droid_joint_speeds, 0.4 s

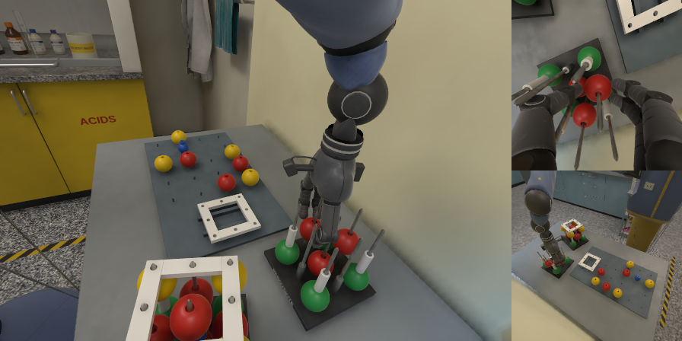R joints 112 34 -127 85 -67 19 70, 886 -314 109, 1 0 -100, 37 93 1, 48, tips 0 -36 177, 15 35 178, -15 35 178. Torso joints 688. Base. Camera 628 -567 471, 34 74 -59, 93 -35 9

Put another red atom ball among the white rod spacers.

[0.20, -0.05, 0.02, 0.04, -0.14, 0.14, -0.10, 0.62, 0.000, -0.009, 0.000, 0.000, 0.007, 0.000, 0.000, 0.007, 0.000, -0.001, 0.000, 0.000, 0.000]
